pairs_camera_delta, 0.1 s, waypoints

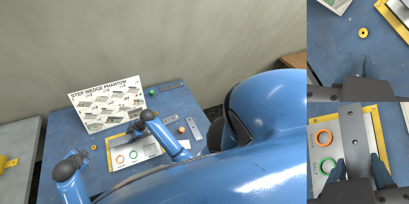R -142 209 758, -51 62 60, -32 -78 54, 50. L -366 277 669, -24 15 96, 75 66 8, 24. Base. Head -29 56. Camera 832, 0 -56 -83

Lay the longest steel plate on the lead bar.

R: position x=+1 y=+3 z=+5 rotation rx=+0.6 ry=+0.4 rz=-0.2 grip=-10 | L: position x=+0 y=+0 z=-1 rotation rx=+0.0 ry=+0.4 rz=+0.1 | base forward=+0 left=+0 turn_left=+0.0
